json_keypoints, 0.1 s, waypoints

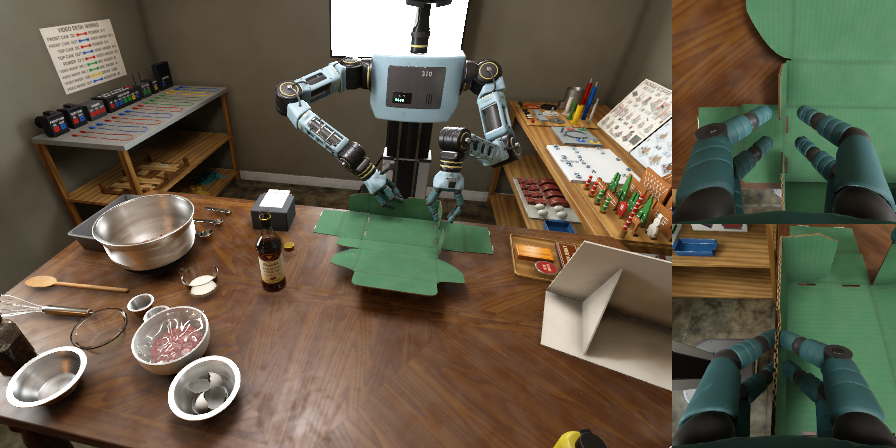R 402 -23 944, 1 69 -72, 100 1 3, 0, tips 19 -10 131, 19 2 127, -19 4 130, -19 -8 130. L 540 120 995, 32 0 -95, -1 -100 0, 24, tips 19 20 130, 19 -20 130, -19 -20 130, -19 20 130. Base. Camera 1476 -8 1581, -81 -17 -56, -20 98 -1
{"right": {"points": [400.3, -106.7, 1030.3, 392.1, -23.5, 943.7, 412.1, -23.3, 944.3], "thumb": [18.9, -10.0, 131.1], "index": [18.6, 1.6, 127.5], "middle": [-18.6, 4.2, 129.7], "ring": [-18.6, -7.9, 130.5]}, "left": {"points": [501.3, 120.8, 1108.8, 539.8, 98.3, 995.3, 540.4, 142.1, 995.3], "thumb": [19.0, 20.4, 130.4], "index": [18.6, -19.6, 130.1], "middle": [-18.6, -19.7, 130.2], "ring": [-18.6, 20.1, 130.2]}, "base": [0.0, 0.0, 0.000]}

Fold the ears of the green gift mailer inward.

{"right": {"points": [408.4, -106.5, 1019.5, 400.4, -24.1, 932.1, 420.4, -24.0, 932.6], "thumb": [18.7, 19.3, 113.6], "index": [18.6, -27.4, 105.0], "middle": [-18.6, -31.1, 101.8], "ring": [-18.6, 29.2, 102.1]}, "left": {"points": [505.8, 123.0, 1080.6, 549.9, 98.8, 969.5, 551.9, 142.5, 969.4], "thumb": [19.0, 19.1, 130.5], "index": [18.6, -18.5, 129.6], "middle": [-18.6, -18.5, 129.7], "ring": [-18.6, 18.9, 129.7]}}
